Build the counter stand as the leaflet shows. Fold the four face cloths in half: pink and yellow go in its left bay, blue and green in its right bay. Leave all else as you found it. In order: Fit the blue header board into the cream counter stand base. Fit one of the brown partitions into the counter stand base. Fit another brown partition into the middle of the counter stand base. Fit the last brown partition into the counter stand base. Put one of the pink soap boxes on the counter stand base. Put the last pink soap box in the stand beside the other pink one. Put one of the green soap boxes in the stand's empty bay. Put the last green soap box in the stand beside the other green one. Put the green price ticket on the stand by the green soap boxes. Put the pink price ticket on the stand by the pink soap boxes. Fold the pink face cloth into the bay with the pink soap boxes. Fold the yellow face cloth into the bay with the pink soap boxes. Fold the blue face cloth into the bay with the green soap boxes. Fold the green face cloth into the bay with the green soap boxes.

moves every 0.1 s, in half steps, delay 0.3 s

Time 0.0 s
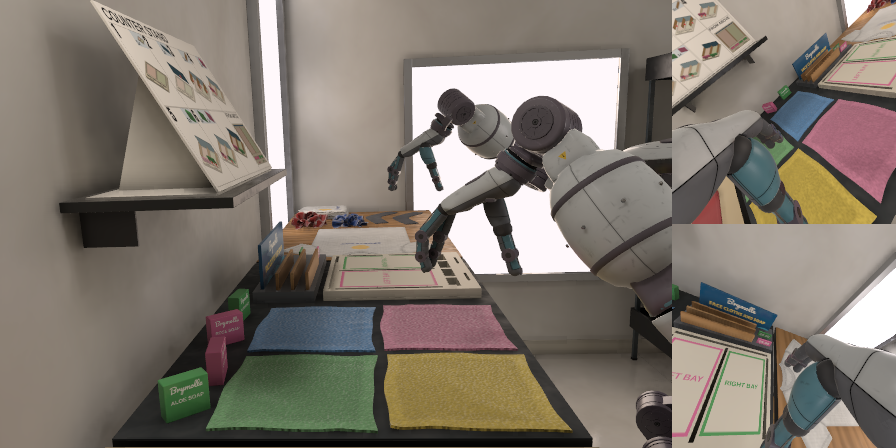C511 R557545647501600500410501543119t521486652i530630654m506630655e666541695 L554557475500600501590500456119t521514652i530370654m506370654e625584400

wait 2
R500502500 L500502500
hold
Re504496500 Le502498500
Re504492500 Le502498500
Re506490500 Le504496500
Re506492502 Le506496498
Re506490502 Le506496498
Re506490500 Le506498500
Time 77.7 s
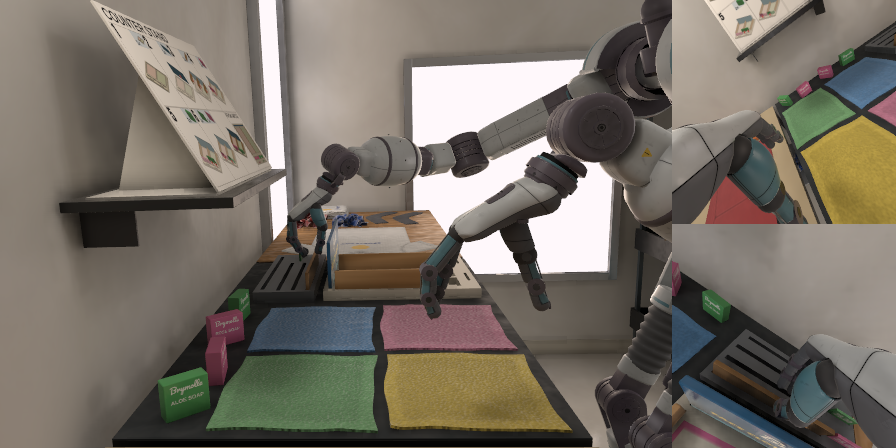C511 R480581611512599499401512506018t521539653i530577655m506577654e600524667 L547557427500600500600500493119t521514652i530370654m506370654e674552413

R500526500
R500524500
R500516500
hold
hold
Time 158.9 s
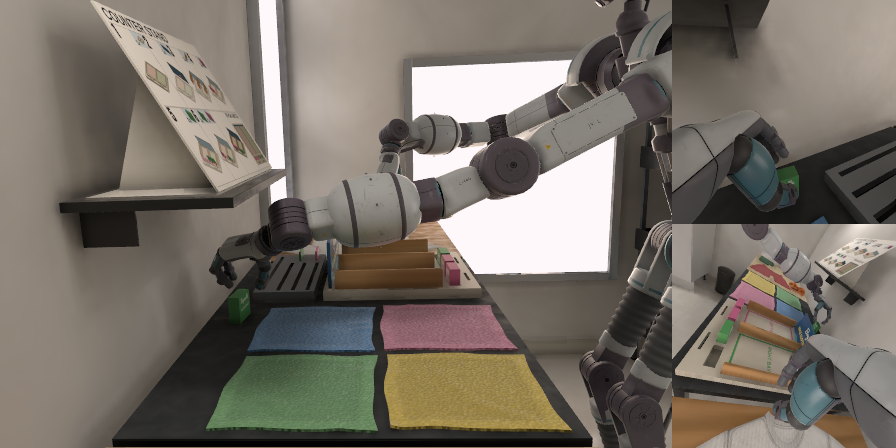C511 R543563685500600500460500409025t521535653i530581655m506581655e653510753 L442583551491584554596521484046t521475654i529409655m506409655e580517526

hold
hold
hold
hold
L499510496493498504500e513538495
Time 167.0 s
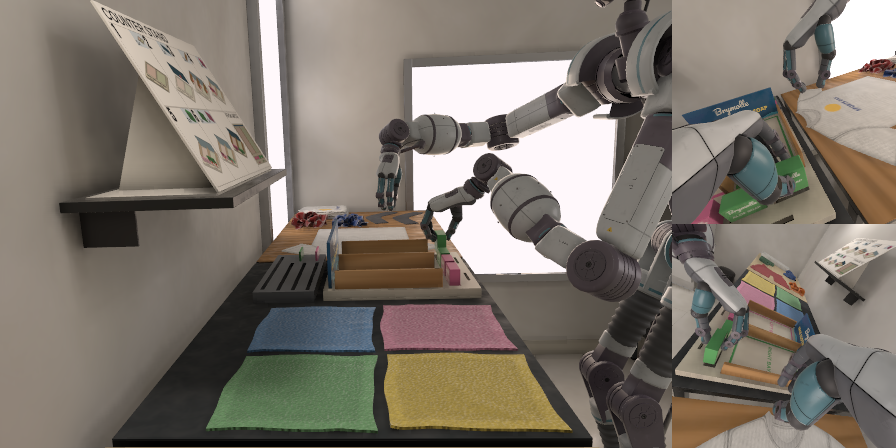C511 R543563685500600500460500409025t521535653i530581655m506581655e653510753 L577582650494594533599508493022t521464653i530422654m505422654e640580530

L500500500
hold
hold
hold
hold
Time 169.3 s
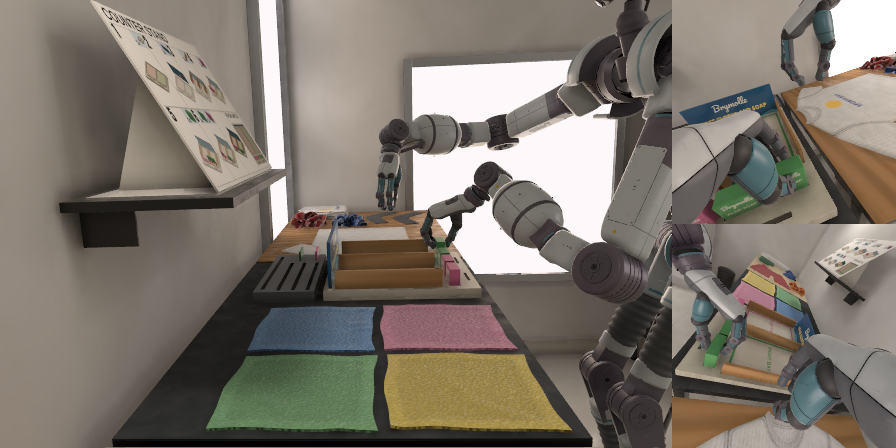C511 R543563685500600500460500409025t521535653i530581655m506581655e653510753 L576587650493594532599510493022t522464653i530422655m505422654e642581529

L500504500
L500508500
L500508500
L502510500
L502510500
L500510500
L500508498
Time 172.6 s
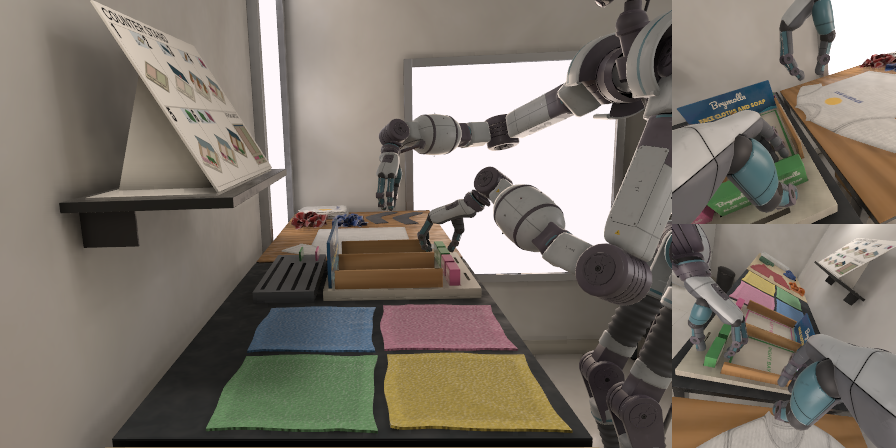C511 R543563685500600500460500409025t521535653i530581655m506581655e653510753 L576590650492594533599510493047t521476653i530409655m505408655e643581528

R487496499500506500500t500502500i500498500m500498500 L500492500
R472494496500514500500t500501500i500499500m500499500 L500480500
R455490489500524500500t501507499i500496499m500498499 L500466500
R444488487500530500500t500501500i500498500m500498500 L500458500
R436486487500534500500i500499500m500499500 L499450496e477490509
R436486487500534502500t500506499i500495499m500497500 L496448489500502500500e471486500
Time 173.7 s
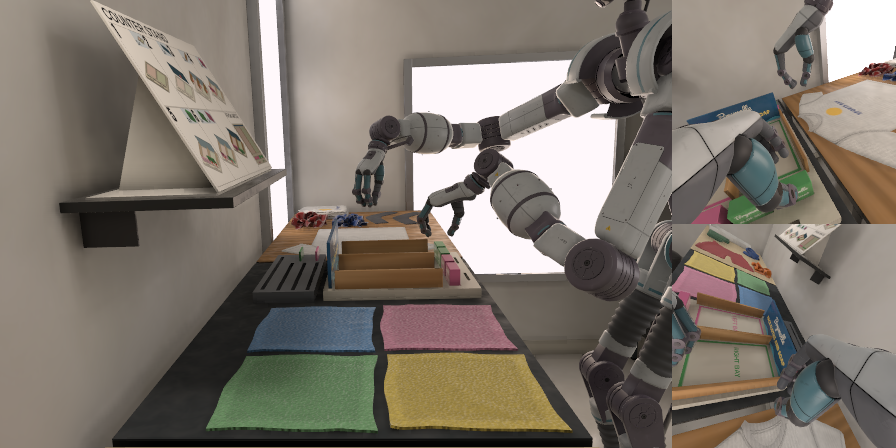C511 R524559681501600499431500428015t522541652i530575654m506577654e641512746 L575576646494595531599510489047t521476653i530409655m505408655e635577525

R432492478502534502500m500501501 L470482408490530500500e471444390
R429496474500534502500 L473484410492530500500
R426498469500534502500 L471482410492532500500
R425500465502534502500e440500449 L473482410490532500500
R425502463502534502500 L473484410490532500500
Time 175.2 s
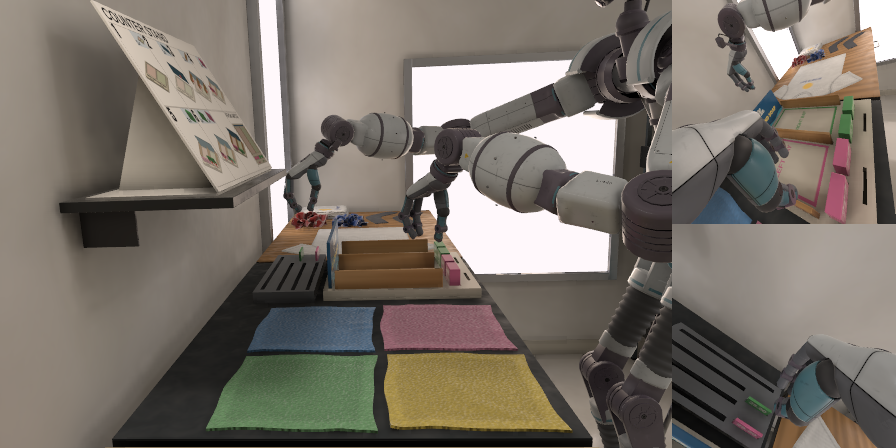C511 R472561659503600499400503505016t521540653i530576654m506576655e601515705 L554566579503600508559504420047t521476653i530409655m505408655e629535460

R500556500 L463500412493530504500
R500554500 L463500414494530501500
R500552500 L467500421494528501500
R500546500 L471500432495524503500
R500532500 L480500453496518503500
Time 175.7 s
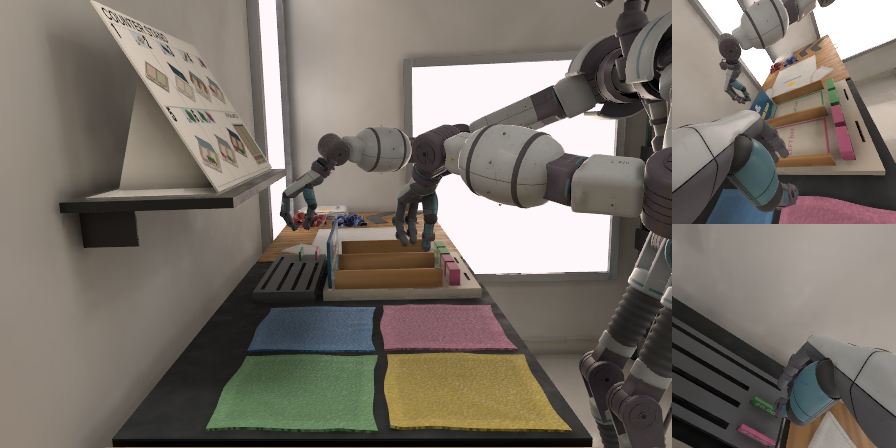C511 R471575659502600500400502507016t521540653i530576654m506576655e602520703 L544565557501600503535503406047t521476653i530409655m505408655e631526453

R500520502 L488502470498512500500
L495500487
hold
R500500500
L500500500
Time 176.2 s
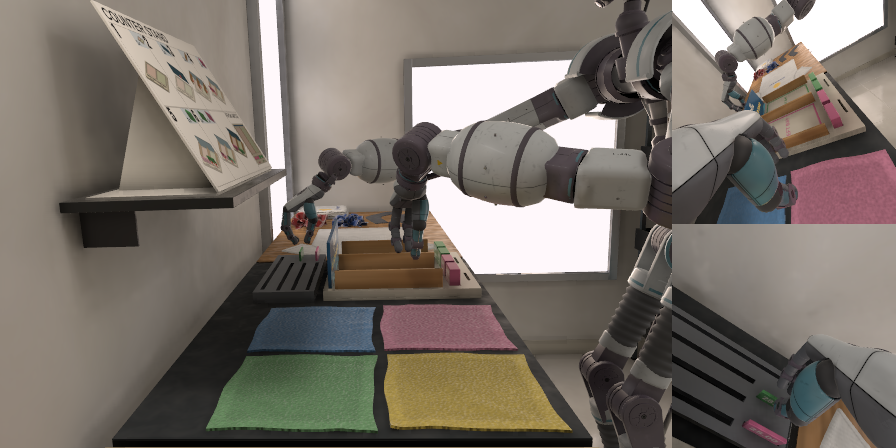C511 R471584659502600500400502507016t521540653i530576654m506576655e602523701 L538565543500600501519501402047t521476653i530409655m505408655e630524452

hold
R500506500
R500514500
R500522500
R500524500
R498524500
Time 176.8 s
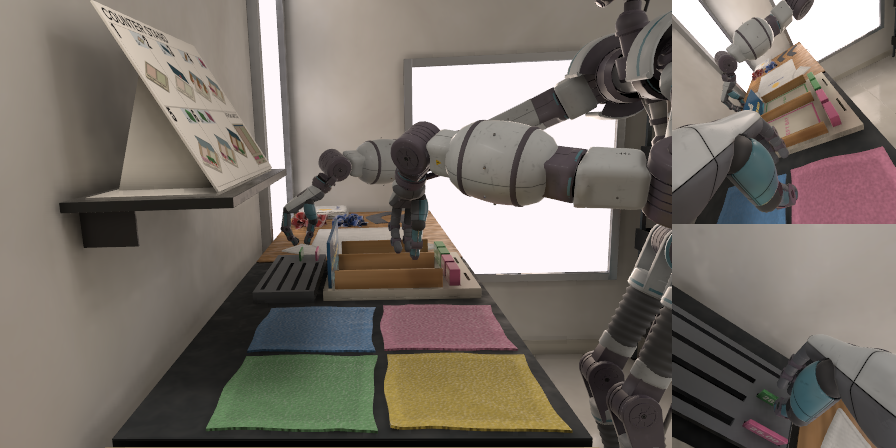C511 R471585659502600500400502507016t521540653i530576654m506576655e602523701 L538565543500600501519501402047t521476653i530409655m505408655e630524452

R498524500
R500520500
hold
hold
hold
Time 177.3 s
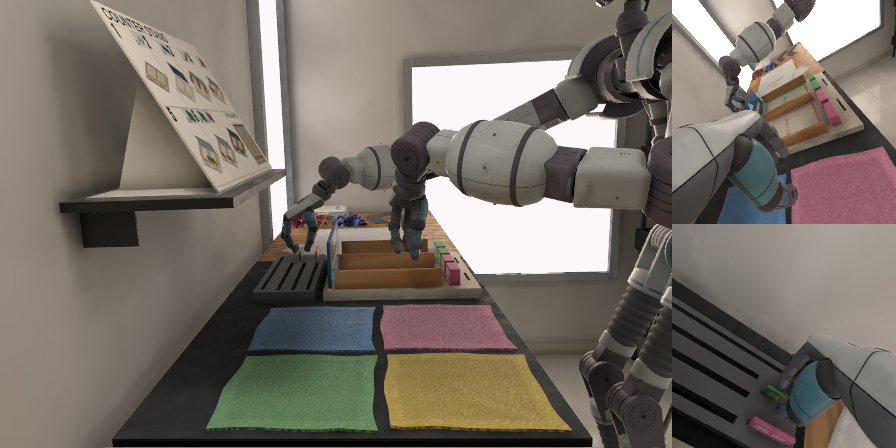C511 R470591659502600500400502507016t521540653i530576654m506576655e603525699 L538565543500600500519500402047t521476653i530409655m505408655e630524452

hold
Rt500503500m500498500
Rt500506500i500497501m500494500
hold
Rt500505500i500495500m500494500
Rt500505500i500493500m500494500
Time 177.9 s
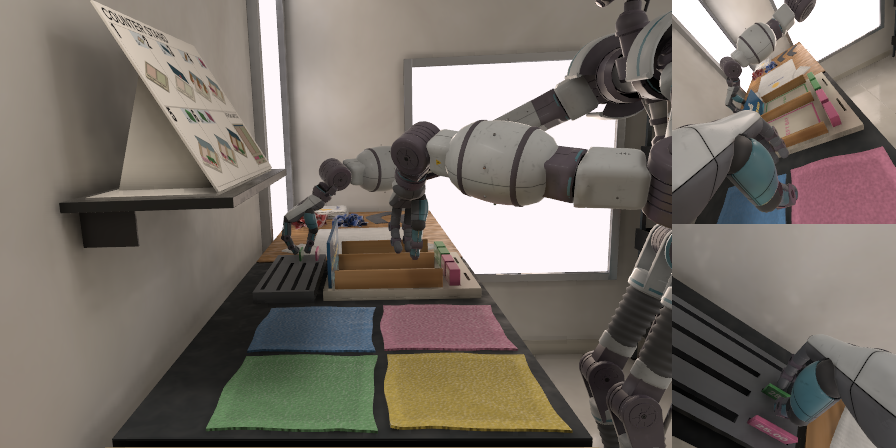C511 R470591659502600500400502507014t522541653i530576654m506575655e603526699 L538565543500600500519500402047t521476653i530409655m505408655e630524452

Rt500500499i500493500m500499500
Ri500493500m500500499
Rt500509498i500496498m501495498
Rt501516496i500493496m501493497
Rt502521494i500489495m501491497
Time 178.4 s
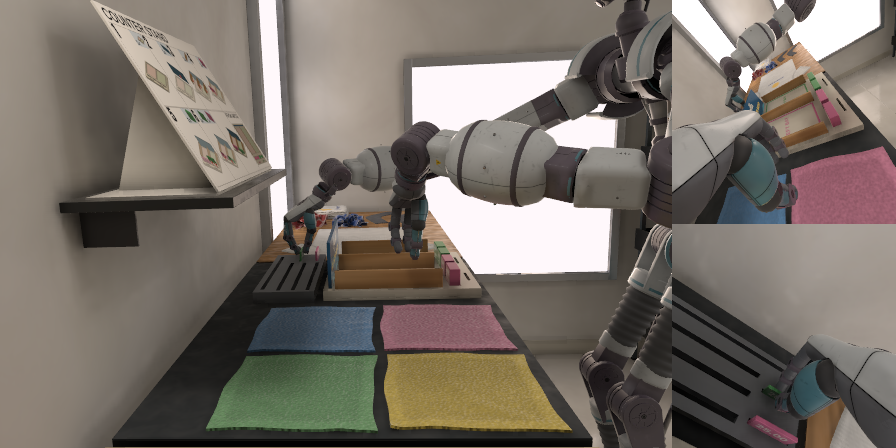C511 R470591659502600500400502507004t521545654i530569656m505570656e603525699 L538565543500600500519500402047t521476653i530409655m505408655e630524452

Rt502519493
Ri499488495m500491496
hold
hold
R500498500
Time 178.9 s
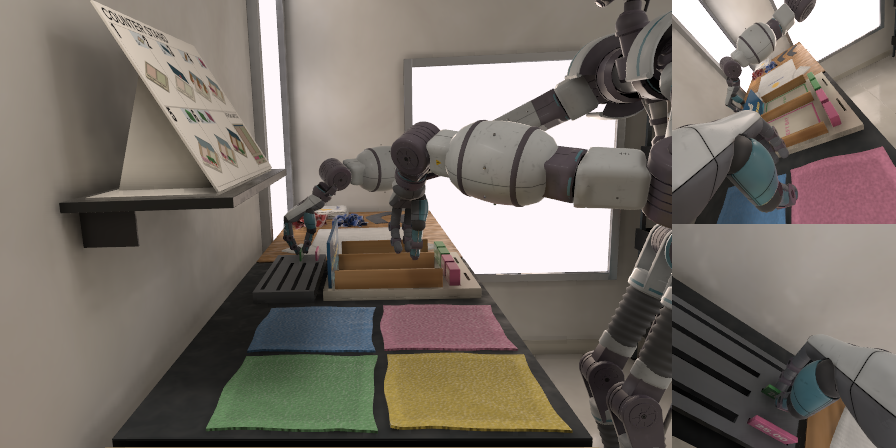C511 R470591659502600500400502507001t522548653i531569655m506569656e603525699 L538565543500600500519500402047t521476653i530409655m505408655e630524452

R500494500
R500488500
R500484500500500502500
R500482500
R502482500
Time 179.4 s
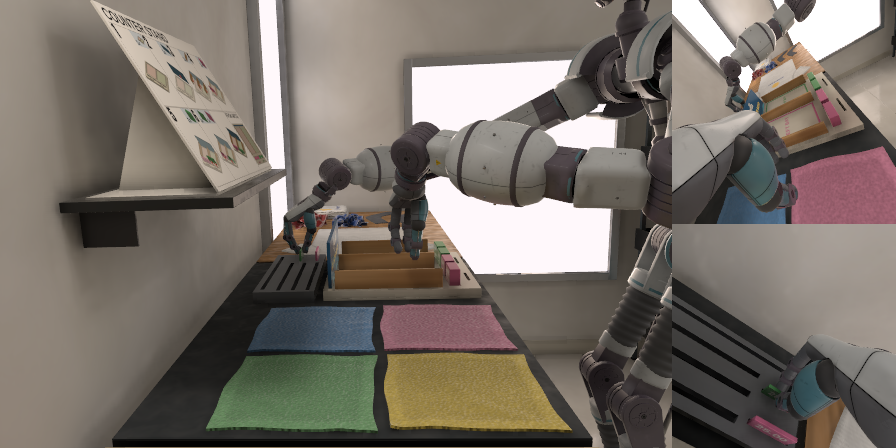C511 R470590659502600500400502507001t521548653i530568655m505569655e603525699 L538565543500600500519500402047t521476653i530409655m505408655e630524452

R500482500
R500484500
R500486500
R500488500500500502500
R500490500
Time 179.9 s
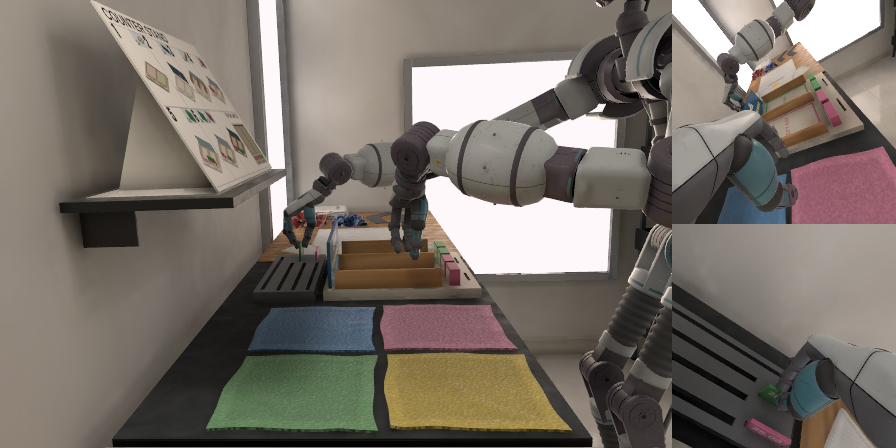C511 R470586659501600500400501507001t521548653i530569655m505569655e603524700 L538565543500600501519501402047t521476653i530409655m505408655e630524452

hold
hold
R500500500
hold
hold
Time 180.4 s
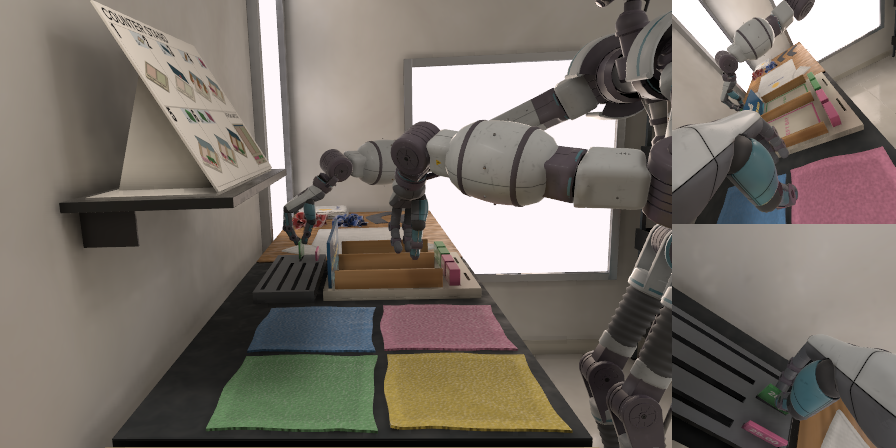C511 R470584659500600500400500507000t521548653i530569655m505568655e603524701 L538565543500600500519500402047t521476653i530409655m505408655e630524452

R500484502e497486507
R500464500
R498438500
R500428498
R498418500
R498416500
R504416499e493464516
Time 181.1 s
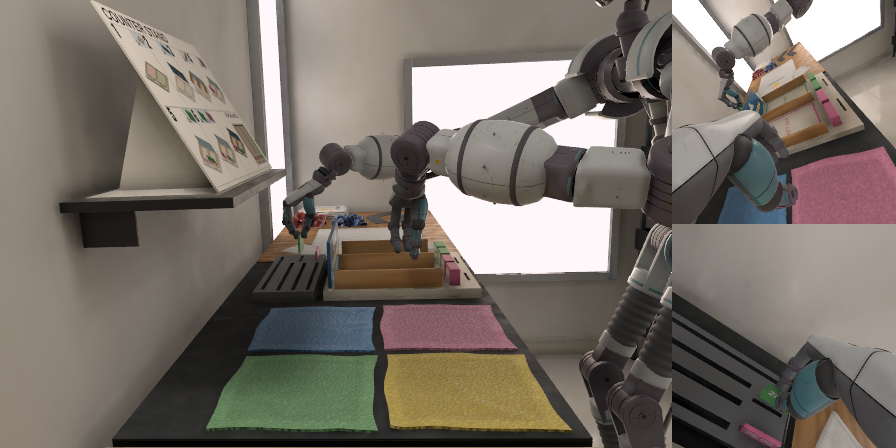C511 R470576659500600500400500507000t522548653i530569655m505568655e602519703 L538565543500600500519500402047t521476653i530409655m505408655e630524452

R516418497e499466523
R545436492e516484539
R573458487498500500500e536502554
R595482486e550514561
R603490484500500500500e554516560
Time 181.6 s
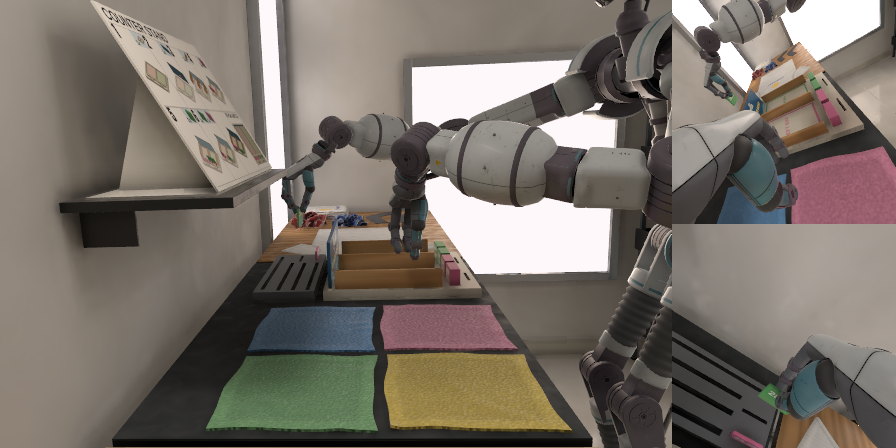C511 R472555658499600501400499507000t522548653i530569655m505568655e602512709 L538565543500600501519501402047t521476653i530409655m505408655e630523452

R605498482500500500500e553516556
R606504480e552516550
R604502480e551512547
R605500482500498500500e550508543
R607510482e549510541
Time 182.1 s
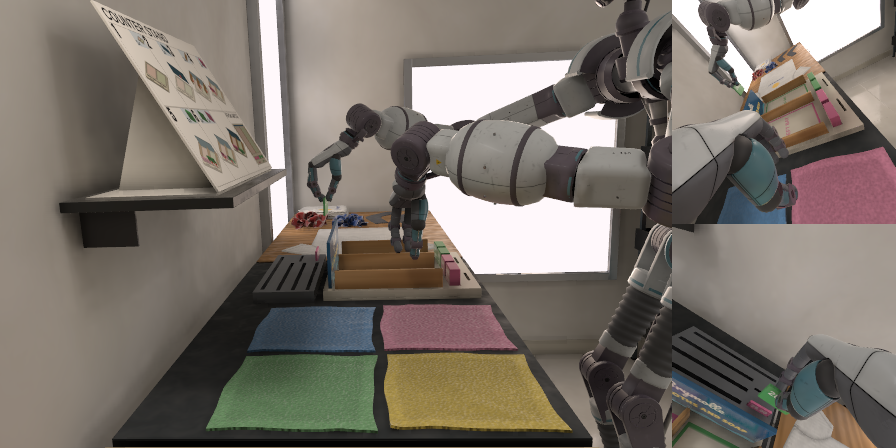C511 R499551654497600500400497507000t522548653i530569655m505568655e615516724 L539566543500600501519501402047t521476653i530409655m505408655e630524452

R606514480e547512537
R604520478e545512531
R602526479e545514527
R600526481e544512525
R602530479e544514523
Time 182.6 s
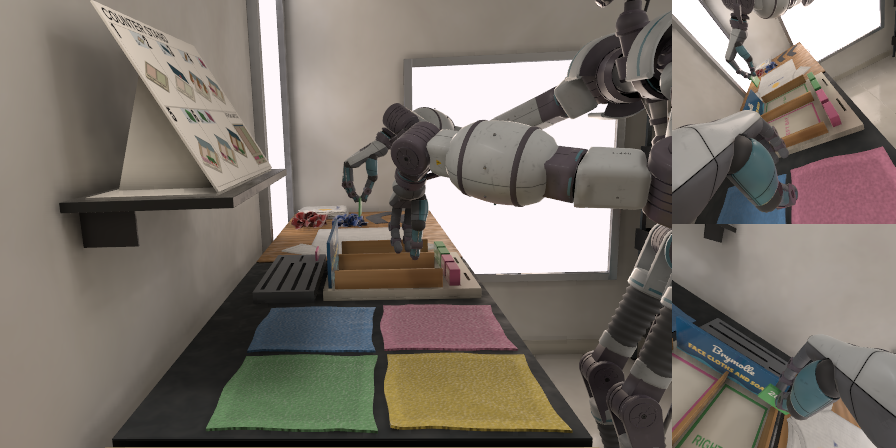C511 R522552650496600500400496506000t522548653i530569655m505568655e628519734 L538565543500600501519501402047t521476653i530409655m505408655e630524452

R602528481e541512522
R602526479e541512520
R602528479e541514518
R602528479e538512516
R602528481e538514515
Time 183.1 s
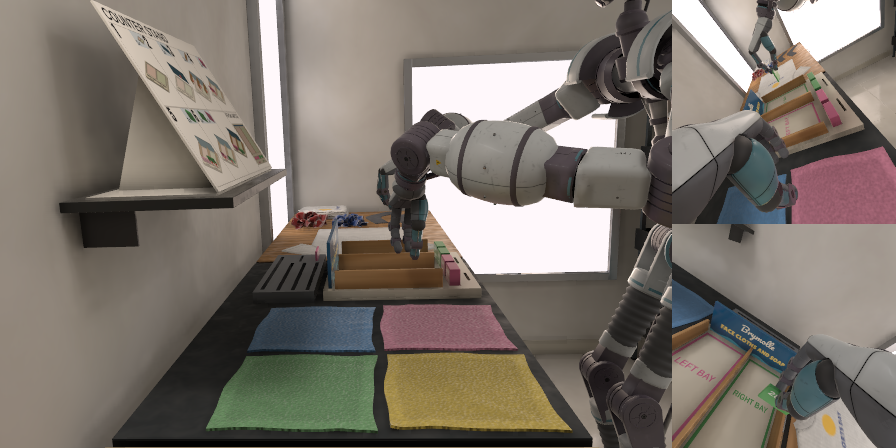C511 R548558645496600500400496506000t522548653i530569655m505568655e640522740 L538565543500600501519501402047t521476653i530409655m505408655e630524452

R602528481e535516511
R600526481e535516509
R594532480e534518505
R570542485e531520502
R545552491e526520499
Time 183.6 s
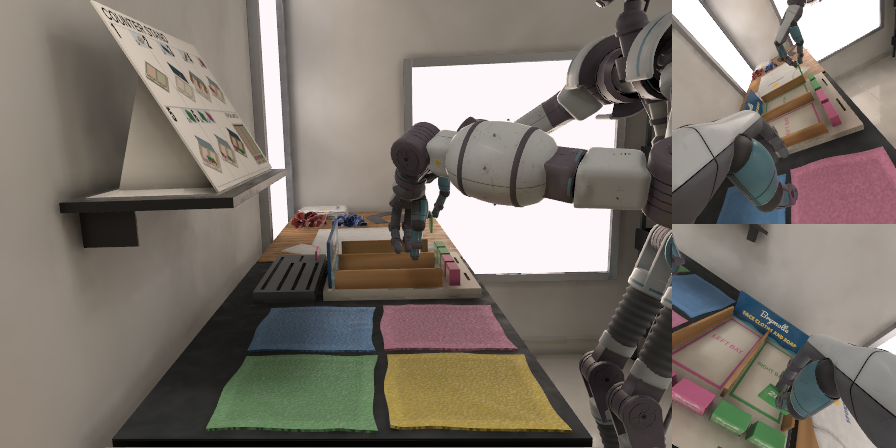C511 R574564640497600500400497506000t522548653i530569655m505568655e649526744 L538565543500600501519501402047t521476653i530409655m505408655e630524452

R520556496
R506550499
R498542500
R498536500
R498526500
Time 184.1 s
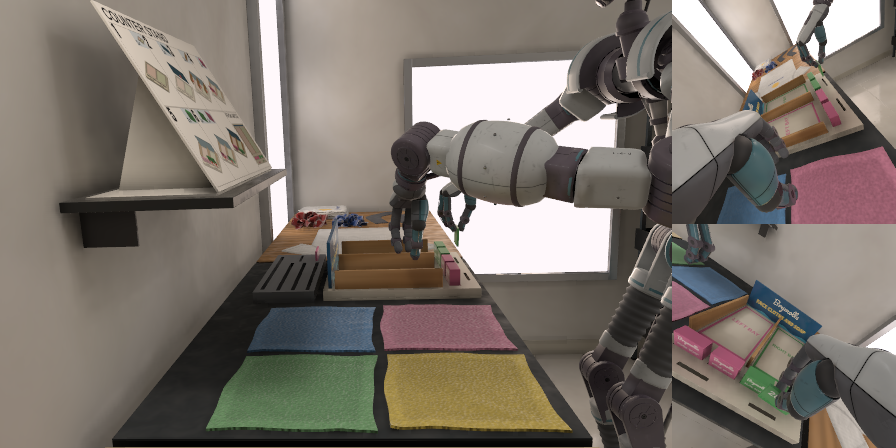C511 R587576637497600500400497506000t522548653i530569655m505568655e656531744 L538565543500600501519501402047t521476653i530409655m505408655e630524452

R500516500t502517494
R500508500
hold
R500500500
hold
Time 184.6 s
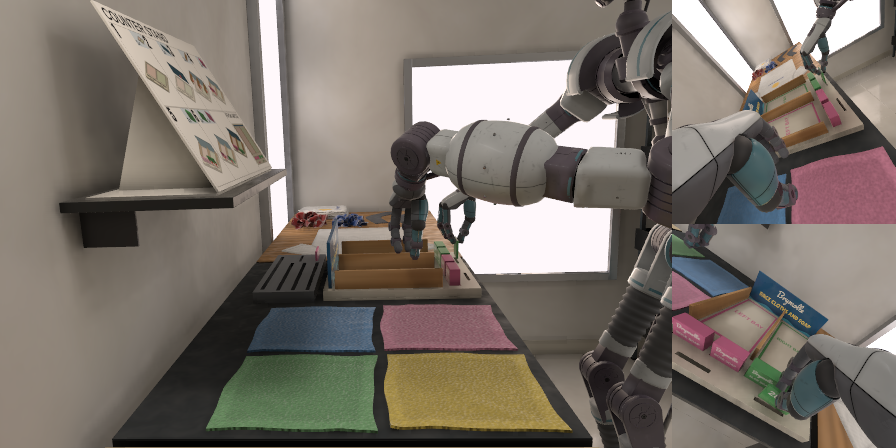C511 R587583637498600500400498506000t522548653i530569655m505568655e658533744 L538565543500600500519501402047t521476653i530409655m505408655e630524452

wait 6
R500502498504496499500
R499506496505494497500
R499506494507492496500
R497506495505492497500
R497504496504494499500
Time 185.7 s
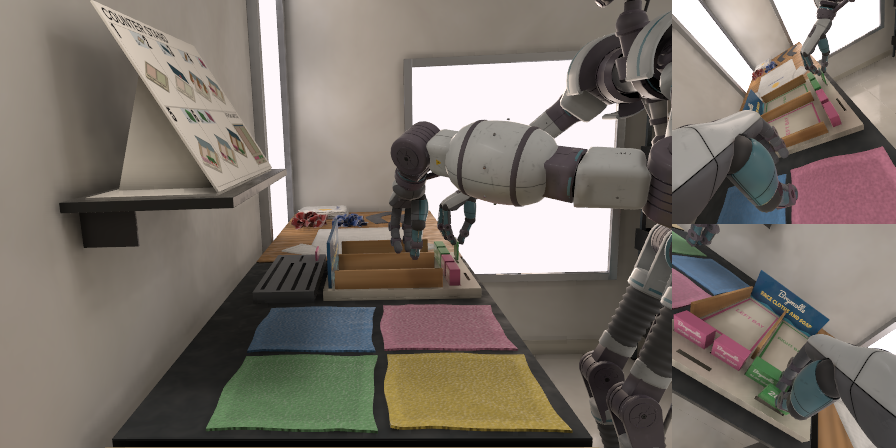C511 R587583637498600502400498504000t522548653i530569655m505568655e657533743 L538565543500600500519500402047t521476653i530409655m505408655e630524452

hold
hold
hold
hold
hold
hold
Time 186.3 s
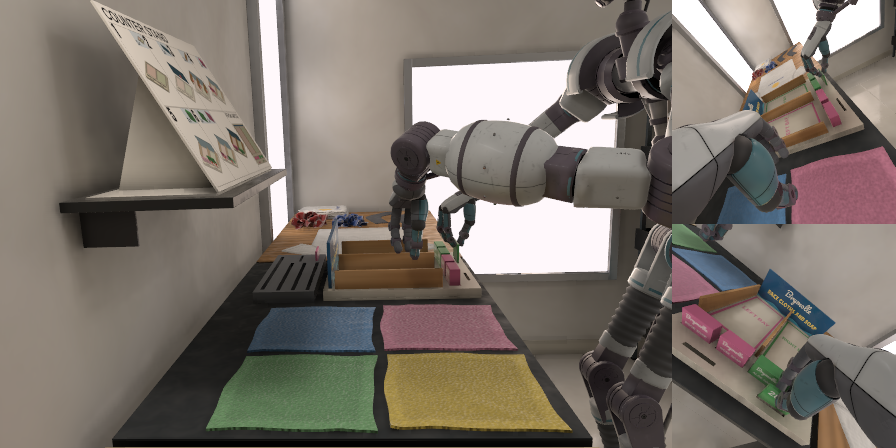C511 R586584636499600505400499500000t522548653i530569655m505568655e656533742 L538565543500600500519500402047t521476653i530409655m505408655e630524452

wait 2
R502502500
hold
R502504500
R500504498
R500506498
R500504500
R500506502500500498500
R500506502498500498500
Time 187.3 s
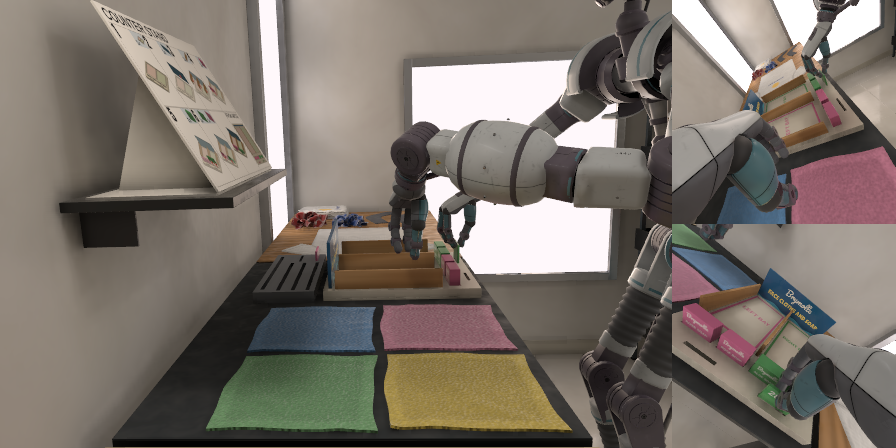C511 R586585636499600505400499500000t522548653i530569655m505568655e656534742 L538565543500600500519500402047t521476653i530409655m505408655e630524452

R500506502496500501500
R501506504494500501500
R501506504494500501500e508490511
R500506502e504490509
R500504502496500501500e505494503
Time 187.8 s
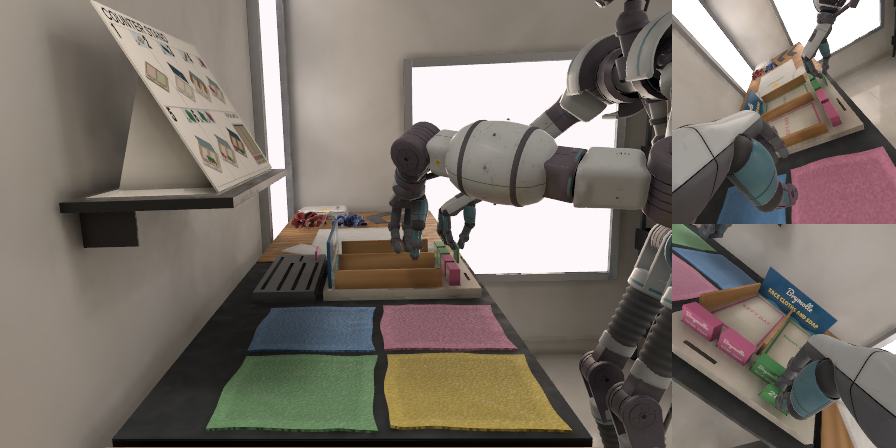C511 R587587637499600502400499500000t522548653i530569655m505568655e657533743 L538565543500600501519501402047t521476653i530409655m505408655e630524452

hold
hold
hold
hold
R500504500
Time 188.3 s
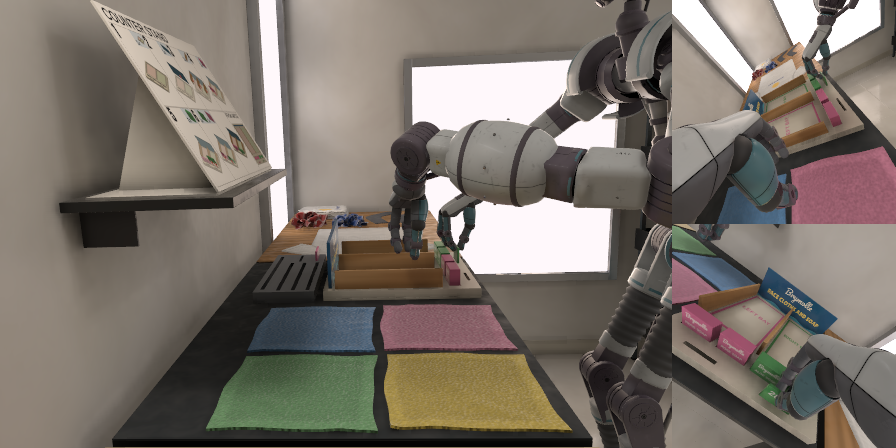C511 R587588637499600500400499500000t522548653i530569655m505568655e659532744 L538565543500600500519501402047t521476653i530409655m505408655e630524452

R500508500
R500512500
R500514500500500498500
R498518500
R498518500
R496516503
R496512503
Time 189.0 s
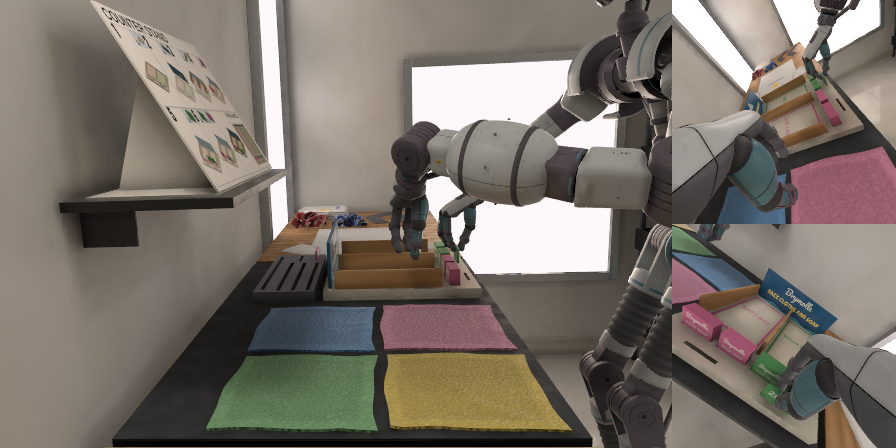C511 R587588637498600500400498500000t522547653i530569655m505567655e659532744 L539565543500600501519501402047t521476653i530409655m505408655e630524452

hold
hold
R496502503
R498500502
R498498502
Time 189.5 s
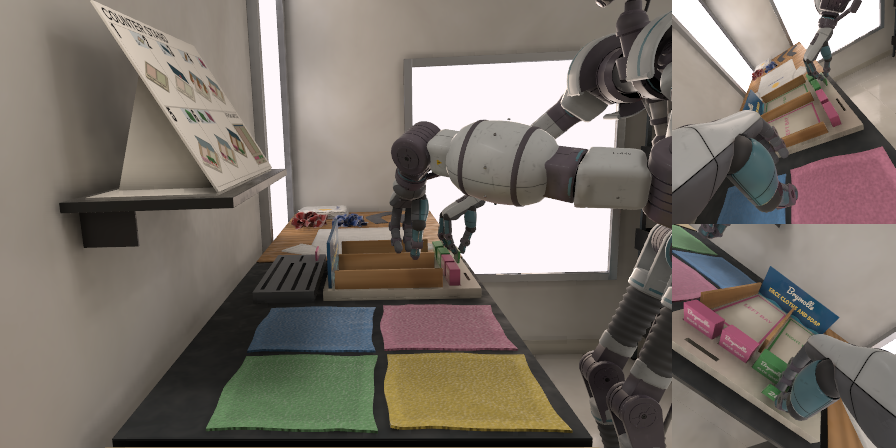C511 R587590637498600500400498500000t522547653i530568654m506566655e660533744 L539565543500600501519501402047t521476653i530409655m505408655e630524452

hold
hold
Rt500496499i500499500m500500499
Rt501495499i500501500m500499500
Rt502496499i500499500m500499500
Rt502493500
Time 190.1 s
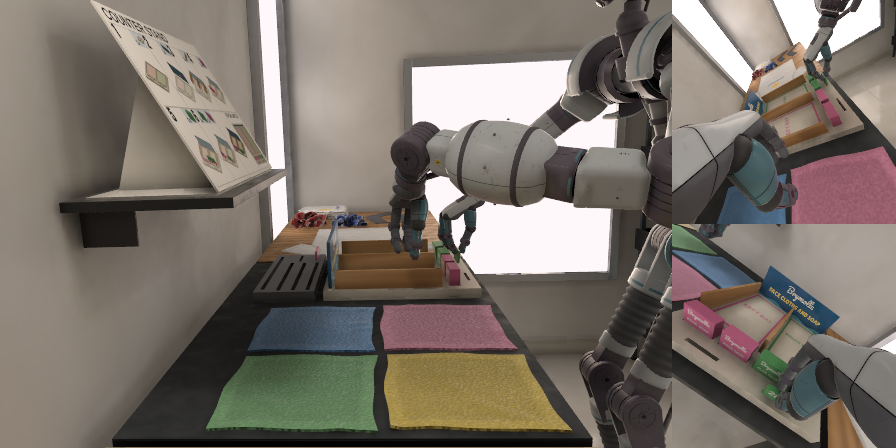C511 R587590637499600500400499500001t522547653i530568654m506567655e660533744 L538565543500600501519501402047t521476653i530409655m505408655e630524452

Rt499490501i500499500m500500499
R500502500t497488501
Rt496489501
hold
hold
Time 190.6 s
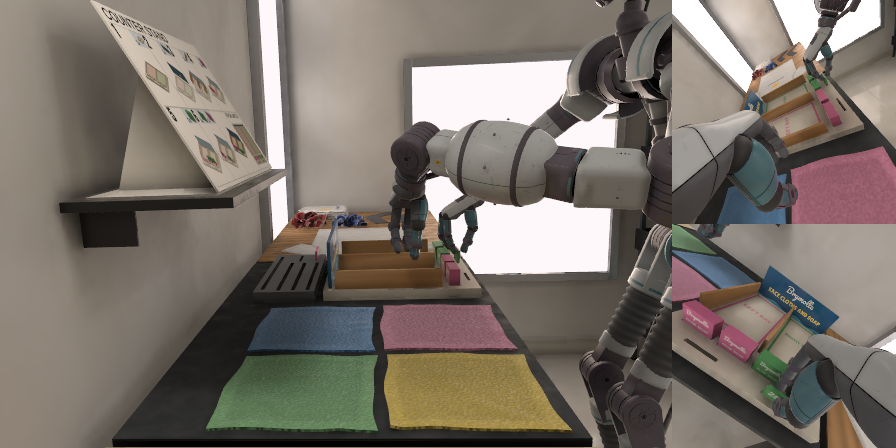C511 R587589637499600500400499500014t522533653i530569655m506566655e659533744 L538565543500600500519501402047t521476653i530409655m505408655e630524452

hold
R500500500t500500499
R498498500
R498494500
R498490500
R498486500
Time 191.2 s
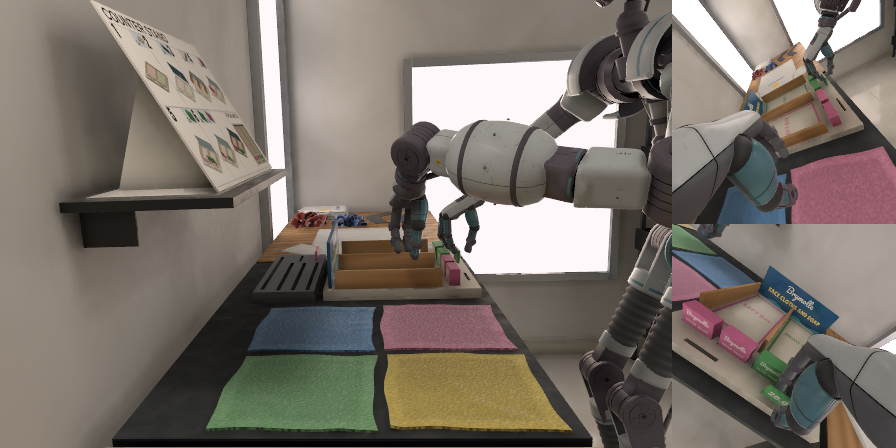C511 R587589637499600500400499500020t520527653i530569655m506567655e659533744 L538565543500600500519500402047t521476653i530409655m505408655e630524452

R498484500
R498478498
R500474498
R500476498t500501501m500500501
R500480500
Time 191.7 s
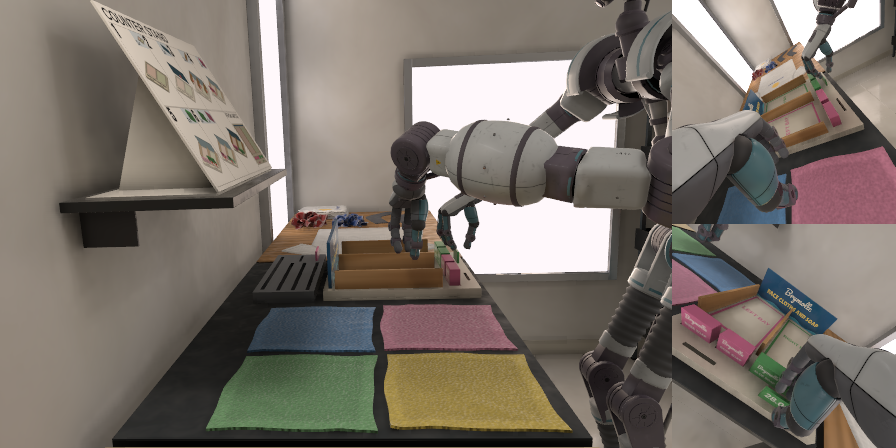C511 R586586637499600500400499500020t520527653i530568655m506566654e658532745 L538565543500600500519500402047t521476653i530409655m505408655e630524452

R498486502t500501500
R498490500
R500496500
hold
hold
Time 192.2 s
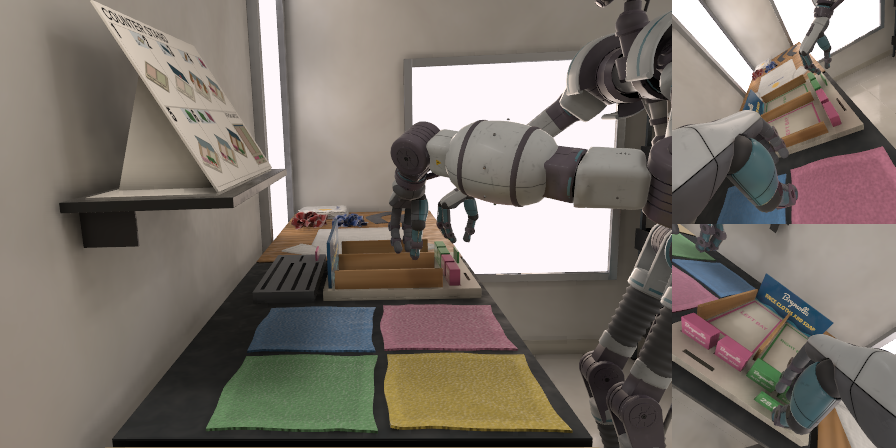C511 R586581637499600500400499500019t520528653i530568655m506567655e657530745 L538565543500600500519500402047t521476653i530409655m505408655e630524452

hold
R488484502t502512500i500508500m500510499e486488501
R475466505500502498500e478482501
R455444511t501509500e467474499
R446434514502502498500e463472498
R434430516502504498500e456470495
R428432517499504496500e456472493
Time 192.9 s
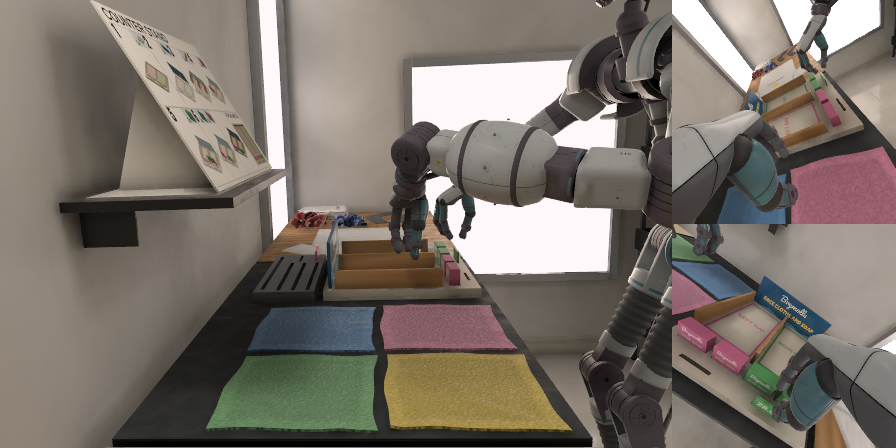C511 R583577638500600500400500501017t521538653i530575655m506575654e654527745 L538565543500600500519500402047t521476653i530409655m505408655e630523452

R416448520e457478489
R404464520499502496500e456486485
R394478520e455488479
R392486523500502498500
R392492523500502498500
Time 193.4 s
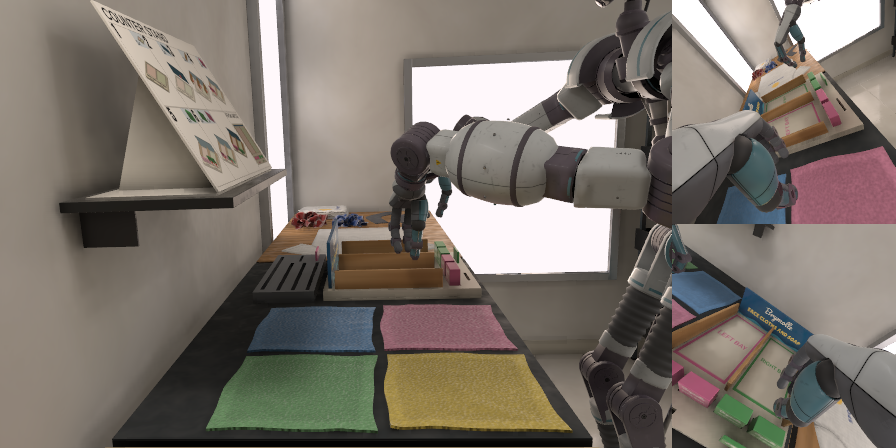C511 R565561642503600500400503503016t521540653i530576655m506576654e643521743 L539566543500600500519500402047t521476653i530409655m505408655e630524452

R390492523
R390494521500502500500e453492469
R390494521500502500500
R390494521502502498500
R392496521
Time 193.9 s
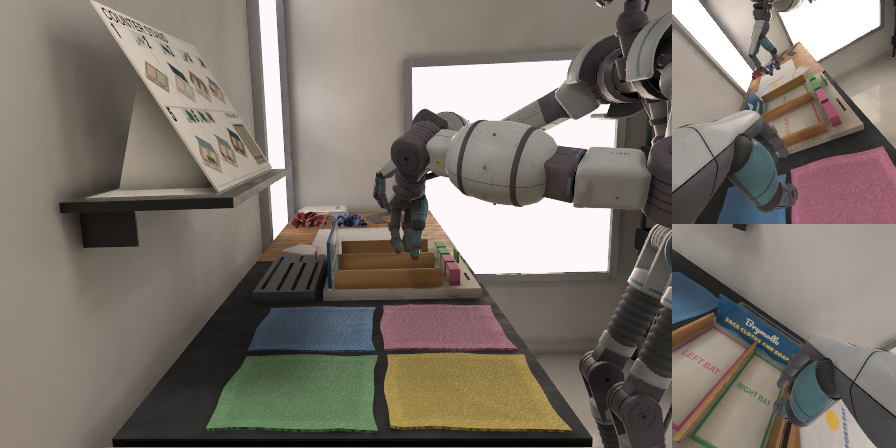C511 R537558647506600499400506504016t521540653i530576655m506577654e631520736 L538565543500600500519500402047t521476653i530409655m505408655e630524452

R390494521500500500500
R390494523500500500500e448484458
R390492523500502500500e445478454
R392496523500502500500
R400508519500502500500
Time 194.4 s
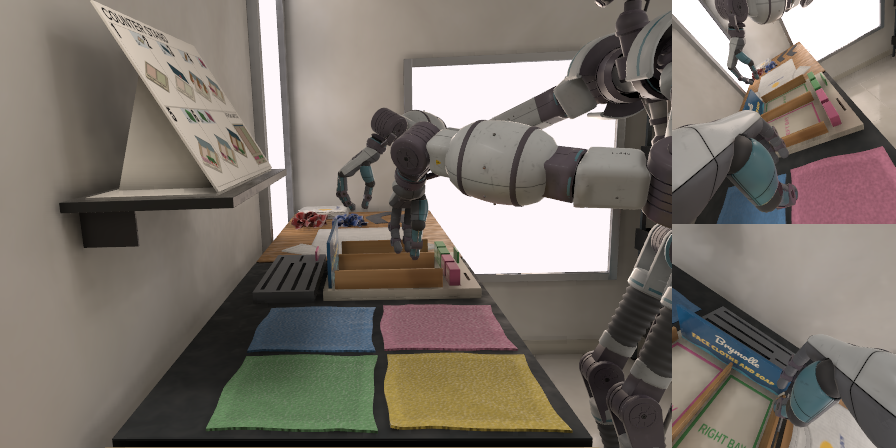C511 R510557653509600499401509505016t521540653i530576655m506577654e617517725 L538565543500600500519500402047t521476653i530409655m505408655e630524452

R412524517502502500500
R439544513
R467558507
R489568504
R498566502e507524496
